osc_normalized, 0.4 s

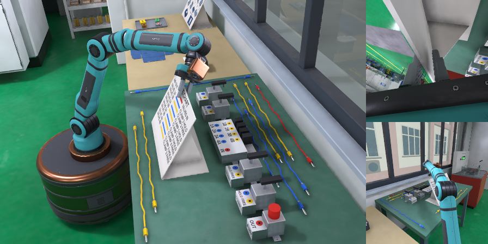R 830 -286 242, -14 -65 -75, 75 42 -50, 20. Base. Camera 1336 -1521 1001, -32 77 -55, 94 34 -7

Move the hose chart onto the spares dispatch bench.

[0.001, -0.004, -0.002, 0.000, 0.003, 0.000, 0.81, 0.000, 0.000, 0.000]
